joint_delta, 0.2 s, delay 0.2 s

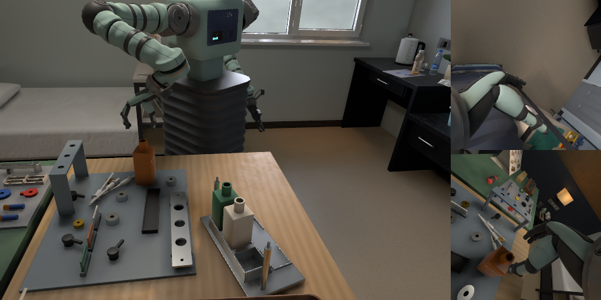R joints 16 97 -32 103 -150 134 -72, 262 -569 1081, 0 0 -100, -80 -59 0, 58, tips 12 4 104, 18 74 105, 3 75 105. L joints -48 27 -19 103 97 -9 72, 145 240 811, 82 -57 -10, -7 -27 96, 81, tips 13 10 103, 18 -89 104, 3 -90 105. Torso joints 395. Base. Camera 987 -1063 1469, -56 68 -47, 76 65 4

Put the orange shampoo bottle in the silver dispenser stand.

R491486497496496486514504t500497500i500503500m500503500 B500500500
